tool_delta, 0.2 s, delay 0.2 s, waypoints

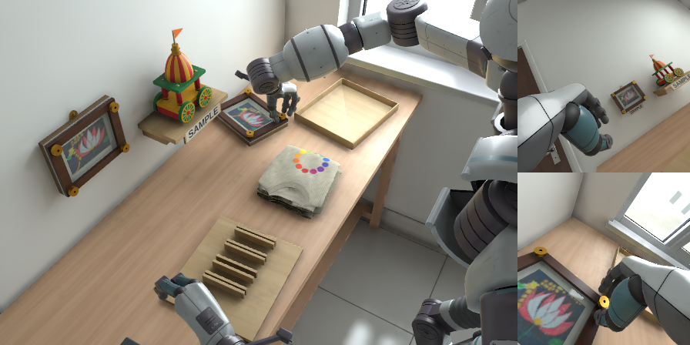R 65 1059 1347, 1 100 0, 67 -1 74, 37, tips 21 30 153, 34 87 154, 9 87 154. L -172 865 517, -56 64 53, 46 77 -44, 24, tips 21 -35 153, 30 -80 155, 6 -80 155. Base. Camera 1112, -1 71 71, 100 1 0

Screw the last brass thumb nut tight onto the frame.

R500501500501500400499t500500500i500500500m500500500 L501499500500500500499t500500500m500500500 B500500500
